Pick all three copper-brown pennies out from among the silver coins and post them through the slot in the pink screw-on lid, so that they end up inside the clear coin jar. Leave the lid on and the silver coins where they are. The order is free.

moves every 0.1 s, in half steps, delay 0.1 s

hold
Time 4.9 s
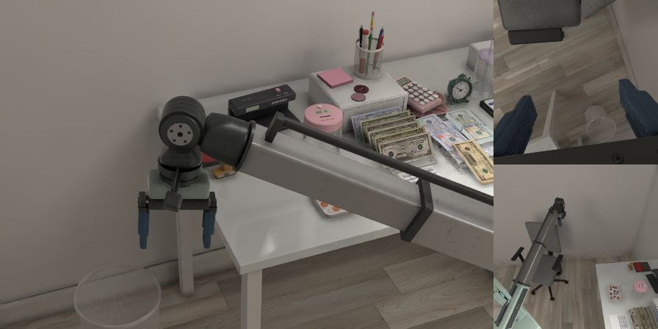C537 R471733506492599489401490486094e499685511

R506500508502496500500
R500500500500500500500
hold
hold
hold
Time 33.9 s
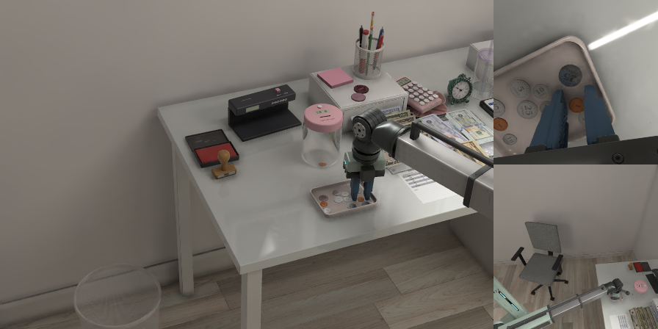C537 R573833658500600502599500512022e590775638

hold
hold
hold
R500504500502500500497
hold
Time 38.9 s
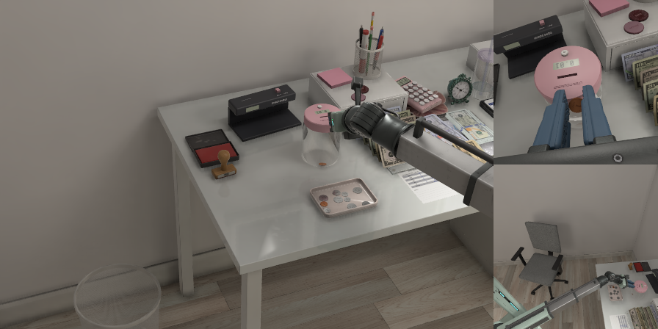C537 R556793688477552582596500527018e587763624

R484492532532498510500
R484494532532500510500
R484498530530500508500
R488504526526500508500
R492504520522500506500
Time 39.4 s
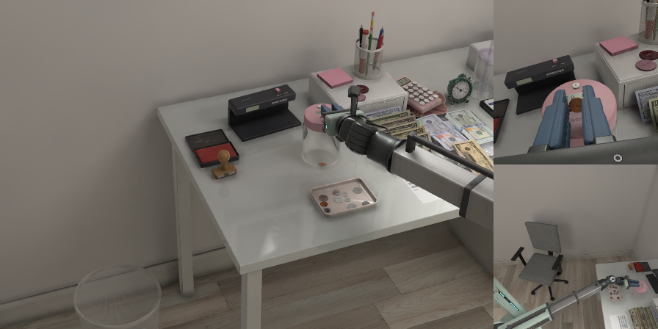C537 R551791697473525593596500528018e585775626

R494506512518500504500
R496504506
hold
hold
hold
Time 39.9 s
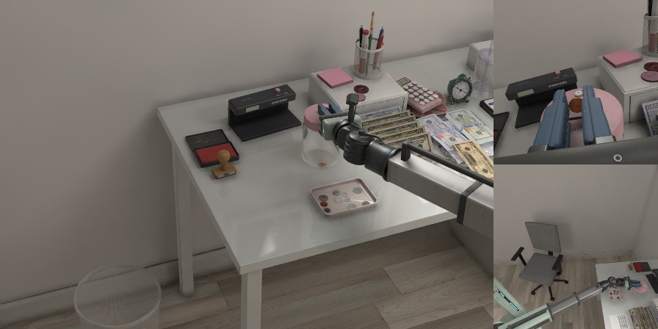C537 R550792700472514595596500528018e584783628

hold
hold
R500504500
R500508498498500500500
R500510498
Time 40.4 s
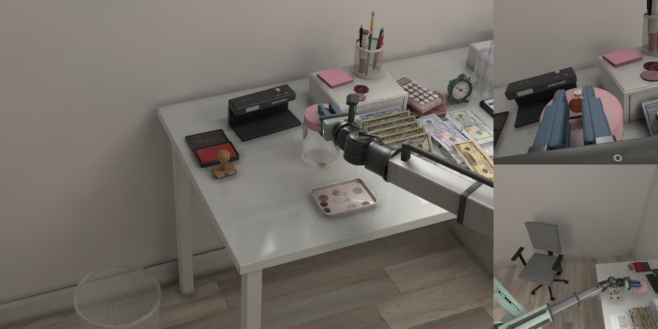C537 R550793699472514595596500528018e584783628

R502508500
R500506500
R500506500
hold
R500502500
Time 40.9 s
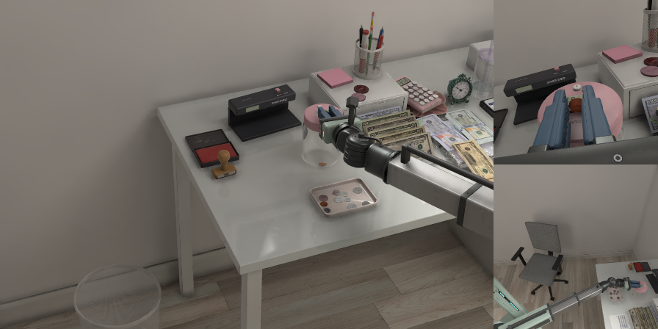C537 R550795699472515595596500528018e584784627

hold
hold
hold
R500500500500500500504
hold
